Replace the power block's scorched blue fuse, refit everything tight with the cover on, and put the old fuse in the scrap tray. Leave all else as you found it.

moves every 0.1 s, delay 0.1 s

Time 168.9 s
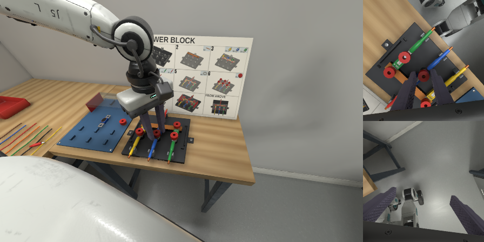C545 R602546254500600500569500428128e625510189 L479579313500600500430500429032e409487301

hold
hold
L500500500500503500500
L500500500500522500500
L500500500500542500500
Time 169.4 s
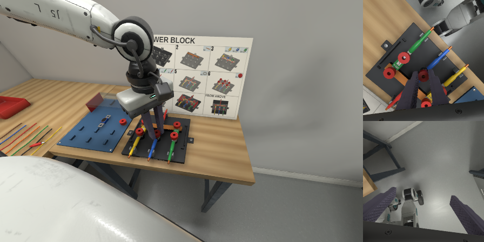C545 R602547254500600500569500428128e625510190 L479579313500600500425500433023e409487301

L500500500500551500500
L500500500500553499500e494515508
L500500500500552499500
L500500500500552500500e495514507
L500500500500552500500
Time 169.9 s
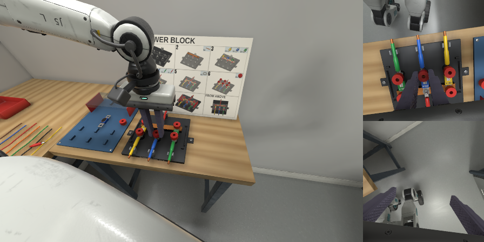C545 R602547254500600500569500428128e625510189 L479579313500600500403499524023e407493305

L500500500499553500500
L500500500499553500500
L500500500499552500500e497511506
L500500500500552500500
L500500500499552500500
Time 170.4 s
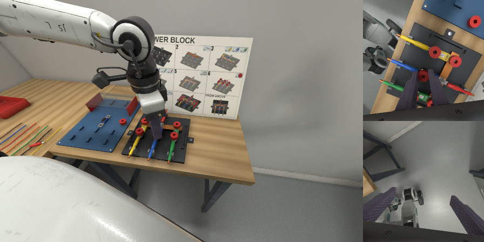C545 R602546254500600500569500428128e625510190 L479579313500600500468499595023e405499308

L501500500499553500500e498510505
L501500500499553500500
L500500500499552500500
L500500500499552500500
L500500500499553500500
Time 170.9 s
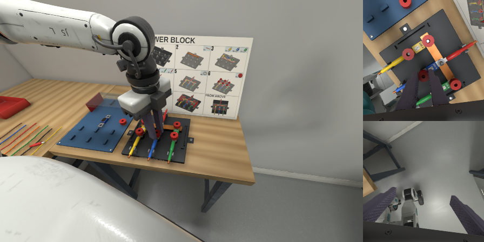C545 R602546254500600500569500428128e625510190 L479579313500600501563500578023e404503310

L500501500499553500500
L500501500499552500500
L500501500499552500500e501498500
L500501500499553500500
L500501500500553500500
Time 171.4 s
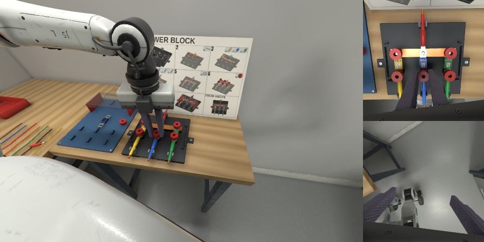C545 R602547254500600500569500428128e625510190 L479580313500600500599500488023e404505310

L500501500500552500500e502498499
L500501500500552500500
L500501500500553500500
L500501500500549500510
L500501500500530500500
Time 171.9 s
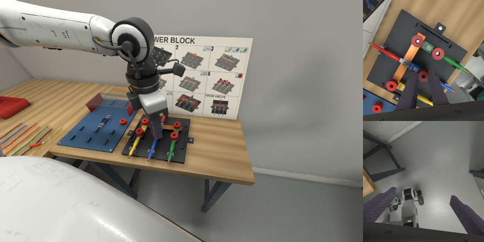C545 R602547254500600500569500428128e625510189 L479580313500600500543500410023e404505310

L500501500500510500500
hold
hold
L500499500500500500500
hold
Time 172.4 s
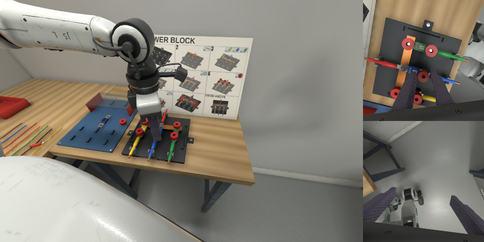C545 R602547254500600500569500428128e625510189 L479580313500600500527500404033e404506311

hold
hold
L500500500500478500500
L500500500500456500500
L500500500500449501500e502494498
L500500500500449500500
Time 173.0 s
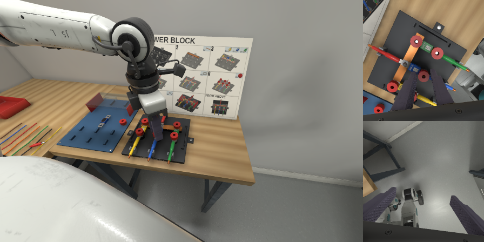C545 R602547254500600500569500428128e625510189 L479580313500600500557500418033e404504310

L500501500500449500500
L500500500500449500500
L500500500500449500500e502493497
L500500500500449500500
L500500500500449500500
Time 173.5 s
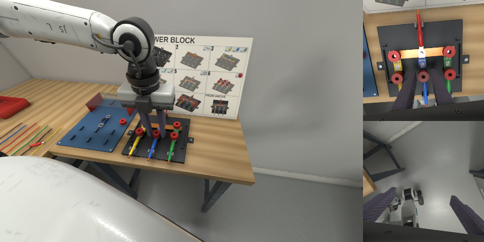C545 R602546254500600500569500428128e625510190 L479580313500600500600500501033e405500308

L501499500500449500500e502492496
L500500500500449500500
L500500500500449500500
L500500500500449500500
L500500500501449500500e503490495
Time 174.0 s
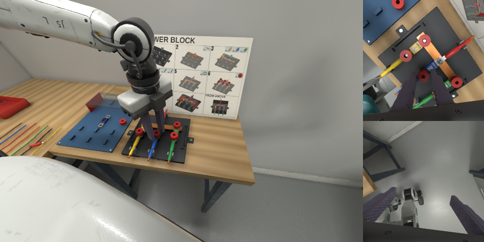C545 R602546254500600500569500428128e625510189 L479580313500600500555500584033e407494305

L500500500500449500500
L500500500500449500500
L500500500500449500500
L500500499500449500500e503494495
L500500500500449500500e501498498
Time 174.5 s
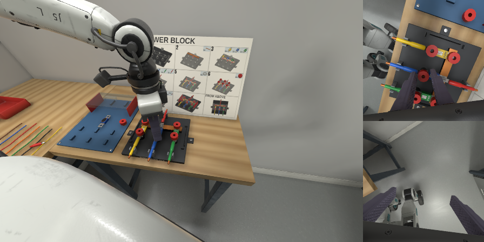C545 R602547254500600500569500428128e625510189 L479580313500600500461500592033e409488301

L500500500500449500500e500500500
L500499500501449500500e501499499
L500500500500449501500e500501501
L500500500500449500500e500501501
L500500500500453500500e499502502
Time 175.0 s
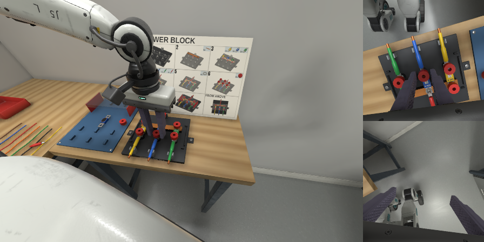C545 R602547254500600500569500428128e625510190 L479580313500600500402500518033e409487301

L500500500500471500500
L500500500500490500500
L500500500
L500500500500500500467
hold
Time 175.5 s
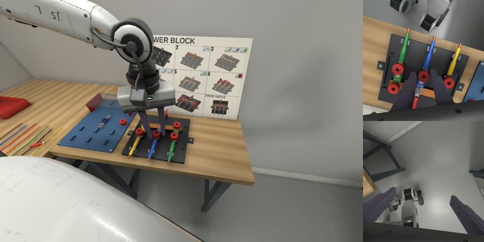C545 R602547254500600500569500428128e625510189 L479580313500600500404500473033e409488301

hold
hold
hold
hold
L500500500500504500500
L500500500500523500500
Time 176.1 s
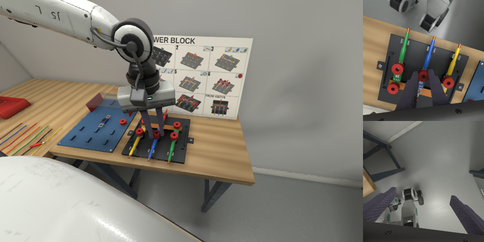C545 R602547254500600500569500428128e625510189 L479580313500600500404500474023e409487301

L500500500500543500500e495514508
L500500500500551500500
L500500500500552500500
L500500500500553500500e496513507
L500500500500553500500
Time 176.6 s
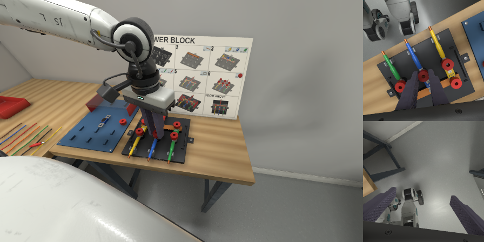C545 R602546254500600500569500428128e625510190 L479580313500600500416500554023e407493304

L500500500500553500500
L500500500500553500500e497511506
L500500500500552500500
L500500500499552500500
L500500500499553500500e498510505
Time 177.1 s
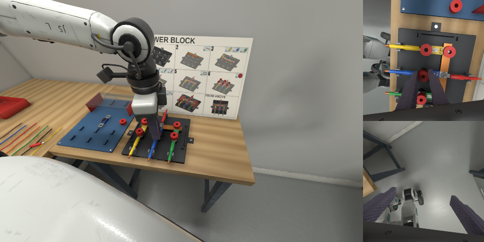C545 R602546254500600500569500428128e625510189 L479580313500600500501500600023e405499308

L500500500500553500500
L500500500500553500500
L500500500499553500500e499509504
L500500500499553500500
L500500500500552500500
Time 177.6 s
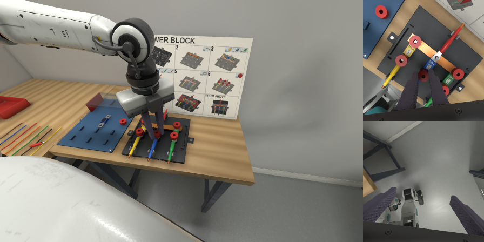C545 R602547254500600500569500428128e625510190 L479580313500600500586500552023e404504310

L500500500500552500500e500500500
L500500500500553500500
L500500500500553500500
L500500500500550500500e502497499
L500500500500532500500
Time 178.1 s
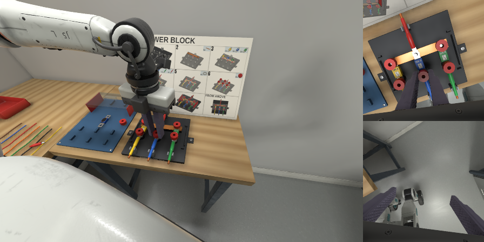C545 R602547254500600500569500428128e625510189 L479580313500600500590500457023e404505310

hold
hold
hold
L500500500500502500511
hold
hold
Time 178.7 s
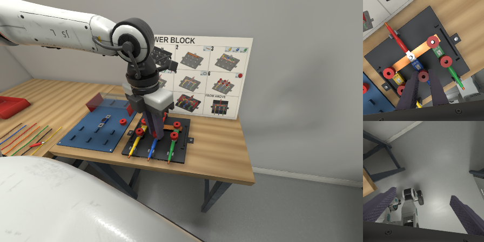C545 R602547254500600500569500428128e625510190 L479580313500600500581500442025e404504310

hold
hold
hold
L500495500
L500489500500499500500
L497486501500493500500
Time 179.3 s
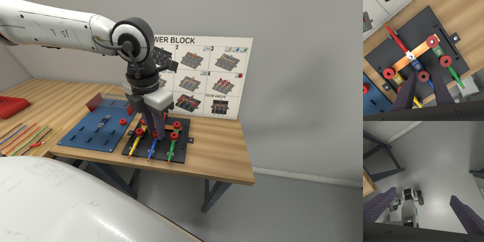C545 R602547254500600500569500428128e625510189 L479579313500600500581500441034e404504310

L492488504500485501500
L486493508500472500500
L480498511500460500500
L476500513500453500500e479510489
L475501514500450500500e480512489
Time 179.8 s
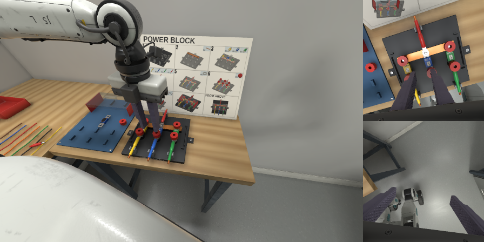C545 R602547254500600500569500428128e625510189 L473574317500600500598500479034e398503305

L475501513500450501500e482511489
L475500513500450501500e484511490
L475500514500449501500e484512490
L475501513500449500500
L475503514500450500500
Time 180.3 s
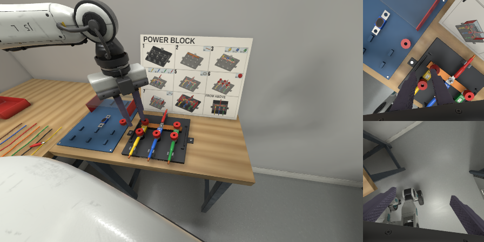C545 R602547254500600500569500428128e625510189 L459574324500600500573500569034e388511299

L475504514500450501500
L476507513500450501500
L477510512500452501500
L481510510501462501500
L487507507501473501500e495513497
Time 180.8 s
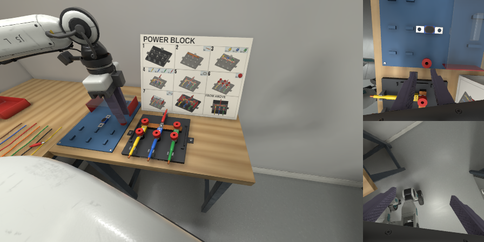C545 R602547254500600500569500428128e625510189 L445578331501600499486501599034e381519294

L494504504500486501500
L498502501500496500500
hold
L500499500
hold
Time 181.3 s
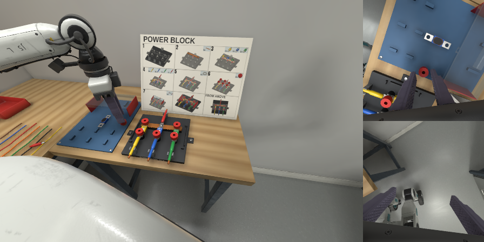C545 R602547254500600500569500428128e625510189 L442580333500600500461500592034e379523293

hold
L500506500
L499513500
L499515500
L500513499
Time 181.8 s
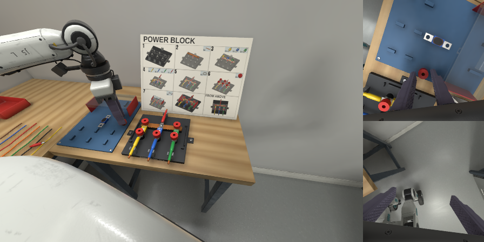C545 R602547254500600500569500428128e625510189 L441583333500600500461500592034e379524293

L500508500
hold
L500500500
L500499500500500500466
hold
L500500500
hold
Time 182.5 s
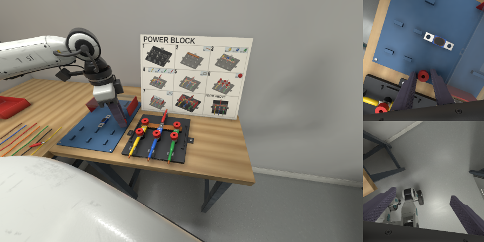C545 R602547254500600500569500428128e625510189 L441586333500600500462500592034e379525292

hold
hold
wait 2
L500494500
L501488500500498500500
L505481499500491501500
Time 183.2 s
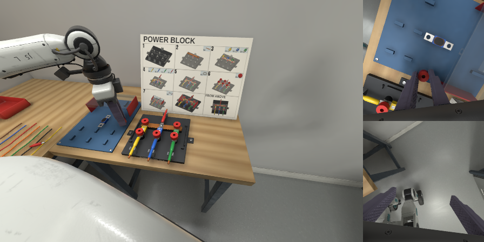C545 R602547254500600500569500428128e625510189 L442584333500600500461500592025e379525292

L510477498500481501500
L518478497500468500500
L524482496500457500500e514475509
L526487495500451500500
L528493495500449500500
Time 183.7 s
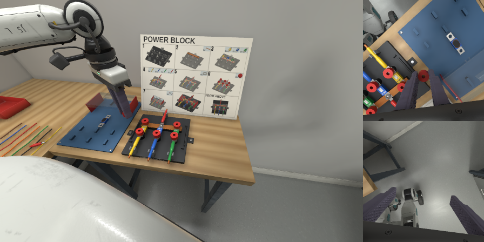C545 R602547254500600500569500428128e625510190 L450573332499600500418499557025e384514296

L528496495500448500500
L527499495500448499500e520478507
L527500495501449499500e520480506
L527500494501449500500e523477505
L528500494500448500500e526476504
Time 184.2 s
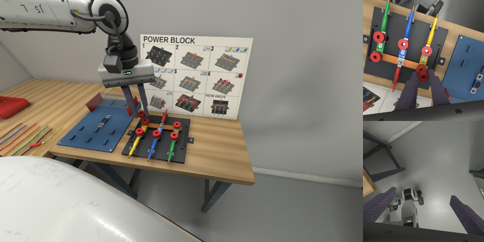C545 R602546254500600500569500428128e625510189 L466572329499600500407499463025e396499300

L527500495500449499500e527477502
L525500496500453499500e526479501
L522501496500459499500e524482500
L515507497500471500500e517490501
L508512498500484500500e510497503
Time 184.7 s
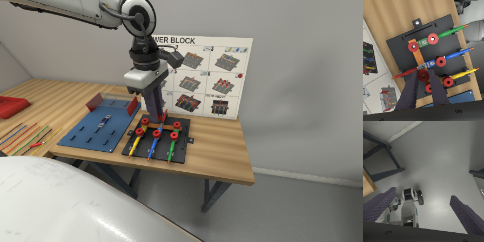C545 R602547254500600500569500428128e625510190 L479573326500600500468500405025e410487301

L503509499
hold
L500500500500500500500
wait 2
L500501500
L500502500
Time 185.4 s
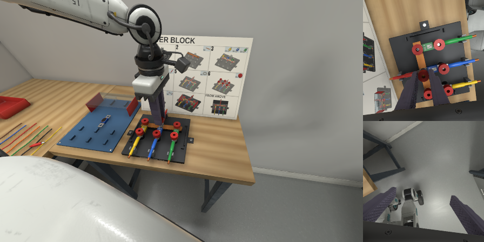C545 R602547254500600500569500428128e625510189 L481576326500600500477500403025e413486302

L500504500
L500506500
L500505500
L500504500
L500503500
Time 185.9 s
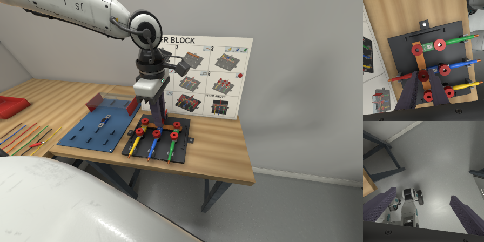C545 R602547254500600500569500428128e625510189 L481578326500600500477500403025e414486303

L500501500500503500500
L500501500500521500500
L500501500500541500500
L500501500500550500500e492515509
L500501500500551499500
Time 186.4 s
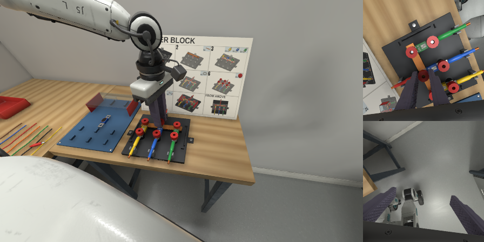C545 R602547254500600500569500428128e625510190 L481578326500600500448500415025e413488304

L500501500500551499500
L500501500500552500500
L500501500500552500500e496513507
L500501500500551500500
L500501500499551500500
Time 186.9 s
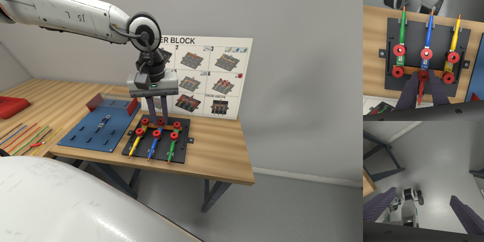C545 R602547254500600500569500428128e625510190 L481579326500600500400500497025e410495308

L500501500499551500500e497512505
L500502500500551500500
L500502500500551500500
L500502500499551500500e498510505
L500502500499551500500
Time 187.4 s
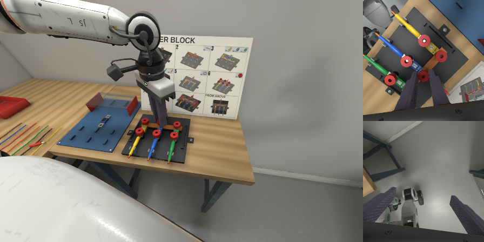C545 R602546254500600500569500428128e625510190 L481578326500600500442500581025e408500310

L500502500500551500500
L500502500500552500500e499509504
L500502500499552500500e500502501
L500502500499551500500
L500502500500551500500
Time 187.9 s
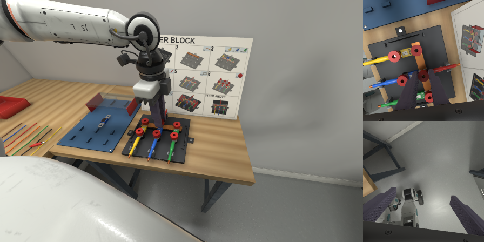C545 R602546254500600500569500428128e625510189 L481579326500600500536500593025e407503312

L500502500499551500500e501499500
L500502500499551500500
L500502500500551500500
L500502500500551500500
L500502500500551500500e501498500
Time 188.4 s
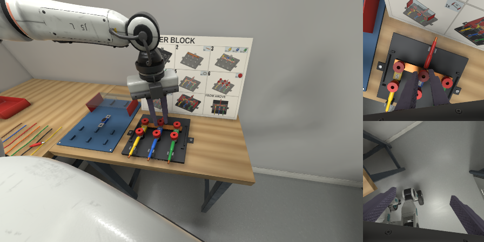C545 R602546254500600500569500428128e625510190 L481579326500600500597500523025e407504312

L500502500500551501500
L500502500500551500500
L500502500500551500500e501499499
L500502500500548500500
L500502500500530500500
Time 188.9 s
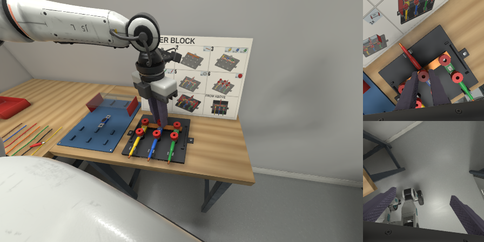C545 R602547254500600500569500428128e625510190 L481579326500600500573500432024e407504312

hold
hold
L500502500500500500500
hold
L500500500
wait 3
L500500500500500500510
L500500500500500500508
hold
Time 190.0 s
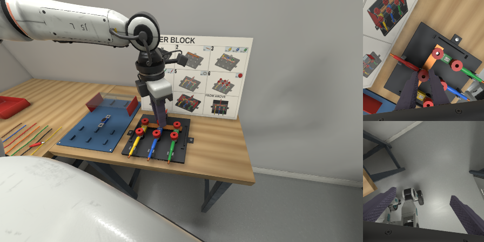C545 R602546254500600500569500428128e625510190 L481579326500600500552500415024e407504312

hold
L500500500500498500500
L500501500500482500500
L500501500500462500500
L500501499500451500500
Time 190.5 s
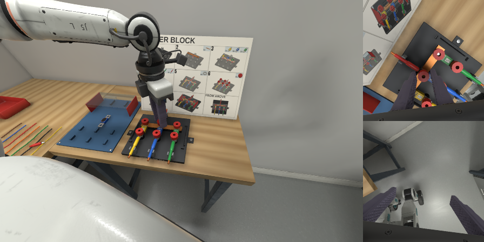C545 R602546254500600500569500428128e625510190 L481579326500600500562500421032e407503311

L500500500500449500500e502494498
L500499500500449500500
L500499500500449500500
L500500500500449500500
L500500500500449500500e503492496
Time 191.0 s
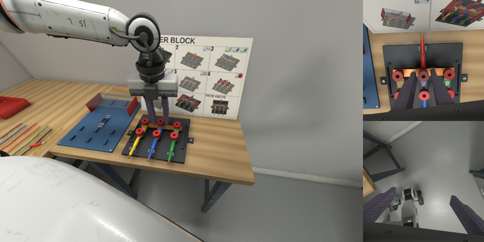C545 R602547254500600500569500428128e625510189 L481579326500600500600500506032e409498309

L500500500500449500500
L500500500500449500500
L500499500500449500500
L500500500500449500500e503491495
L500500500500449500500
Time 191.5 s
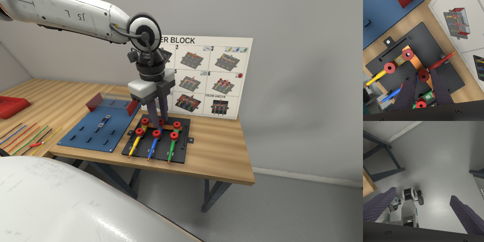C545 R602547254500600500569500428128e625510190 L481579326500600500551500586032e411492306

L500500500500449500500e501496497
L500500500500449500500e500498499
L500500500500449500500e499501501
L500500500501449500500e500499499
L500501500501449500500e500501500
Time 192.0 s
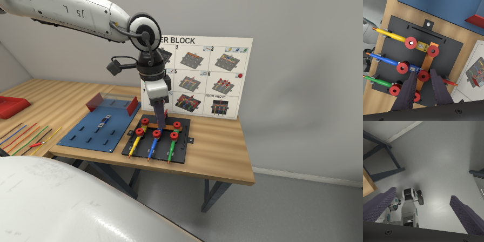C545 R602547254500600500569500428128e625510189 L481579326500600500457500590032e412490305

L500500500500449500500e501500500
L500500500500449500500e500501501
L500500500500449500500e501499500
L500500500500449500500e500500500
L500500500500449500500e501499499
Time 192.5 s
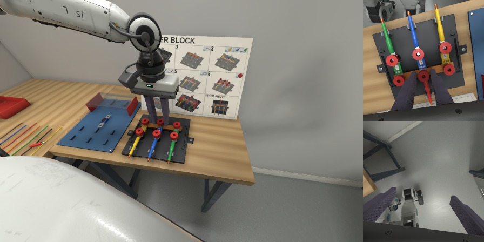C545 R602547254500600500569500428128e625510189 L481579326500600500401500514032e412490305

L500500500500449500500e500501500
L500500500500449500500e501499500
L500500500500449500500e500501501
L500500500500449500500e501499500
L500500500500450500500
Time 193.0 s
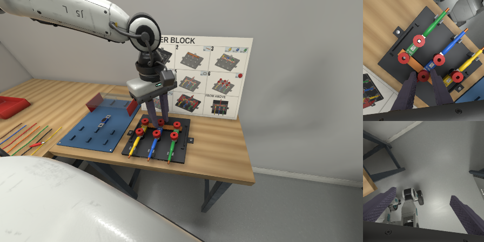C545 R602546254500600500569500428128e625510190 L481579326500600500433500426032e412490305

L500500500500466500500
hold
L500500500500498500500
L500500500500500500467
hold
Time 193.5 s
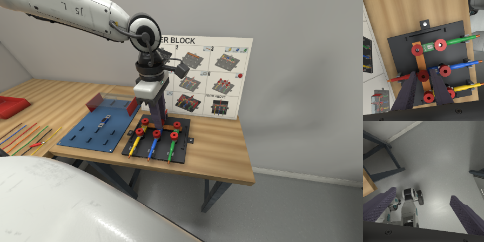C545 R602547254500600500569500428128e625510189 L481579326500600500477500403032e413487304

hold
hold
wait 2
L499500500500501500500
L499500500500518501500e497507504
L500500500500539501500
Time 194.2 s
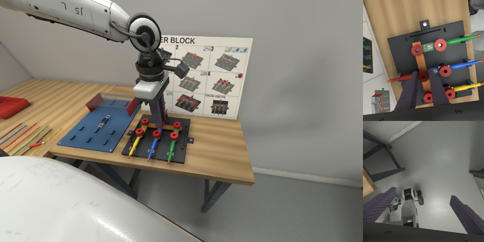C545 R602547254500600500569500428128e625510189 L481579326500600500477500403025e413487304

L500500500500549500500
L500500500500551500500e494513507
L500500500499551500500
L500500500499551500500
L500500500500551500500e496511506
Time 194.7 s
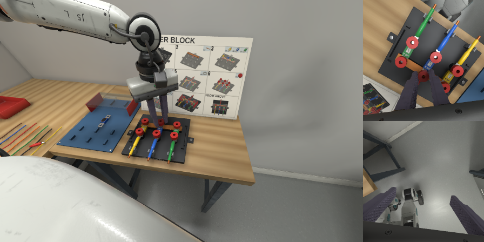C545 R602546254500600500569500428128e625510189 L481579326500600500410500456025e410494307

L500500500500551500500
L500500500500551500500
L500500500500551500500e498511505
L500500500500551500500
L500500500500551500500
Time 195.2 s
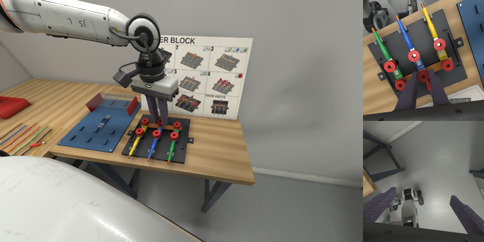C545 R602547254500600500569500428128e625510189 L481579326500600500413500550024e408500310

L500500500500551500500e499509504
L500500500500551500500
L500500500500551500500
L500500500500551500500
L500500500500551500500
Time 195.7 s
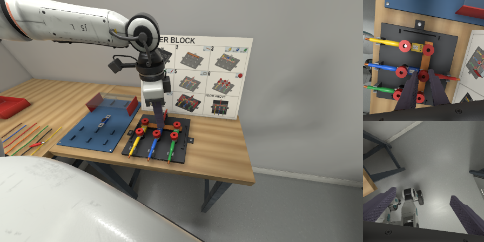C545 R602547254500600500569500428128e625510189 L481579326500600500493500600024e407504311

L500500500500551500500
L500500500500551500500e501499500
L500500500500551500500e502495498
L500500500500551500500
L500500499500552500500
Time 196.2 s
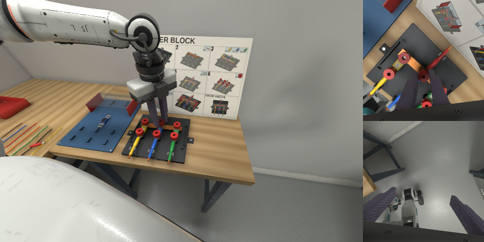C545 R602547254500600500569500428128e625510190 L481579326500600500579500562024e407504312

L500500499500552500500e501499500
L500500499500551500500
L500500499500551500500
L500500499500551500500e501498499
L500500499500551500500
